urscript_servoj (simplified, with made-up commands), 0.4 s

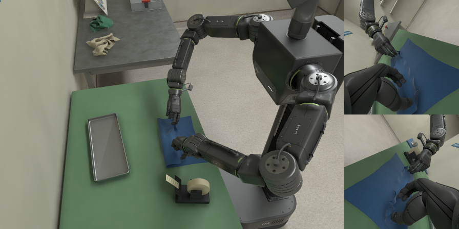R joints 74 49 -103 106 83 -27 -37, 474 -94 35, 25 5 -97, 7 100 7, 33, tips 12 16 105, 19 62 106, 5 62 105, -8 33 56, -18 33 50. L joints 73 49 -102 104 87 -28 -41, 481 102 35, 25 -5 -97, -8 99 -7, 33, tips 13 -16 105, 20 -62 106, 5 -62 105, -8 -34 56, -18 -33 50. Torso joints 726. Base. Camera 621 750 912, -12 -70 -70, -98 18 -2
right: servoj([1.2837, 0.8500, -1.8030, 1.8415, 1.4520, -0.4633, -0.6473])
right: rq_move(150)
right: set_thumb([0.012, 0.016, 0.105])
right: set_index([0.019, 0.062, 0.106])
right: set_middle([0.005, 0.062, 0.105])
right: set_ring([-0.008, 0.033, 0.056])
right: set_little([-0.018, 0.033, 0.050])
left: servoj([1.2688, 0.8617, -1.7749, 1.8150, 1.5178, -0.4800, -0.7242])
left: rq_move(150)
left: set_thumb([0.013, -0.016, 0.105])
left: set_index([0.020, -0.062, 0.106])
left: set_middle([0.005, -0.062, 0.105])
left: set_ring([-0.008, -0.034, 0.056])
left: set_little([-0.018, -0.033, 0.050])
set_torso([0.726])
set_base([0.000, 0.000, 0.0000])

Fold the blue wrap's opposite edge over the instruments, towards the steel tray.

right: servoj([1.3226, 0.8828, -1.7764, 1.8879, 1.5829, -0.5549, -0.6711])
right: set_thumb([0.012, 0.017, 0.105])
right: set_middle([0.006, 0.062, 0.105])
left: servoj([1.3067, 0.8988, -1.7492, 1.8737, 1.6125, -0.5707, -0.7151])
left: rq_move(149)
left: set_thumb([0.013, -0.016, 0.104])
left: set_index([0.021, -0.062, 0.105])
left: set_ring([-0.008, -0.034, 0.055])
left: set_little([-0.018, -0.033, 0.049])
set_base([0.000, 0.000, -0.0002])
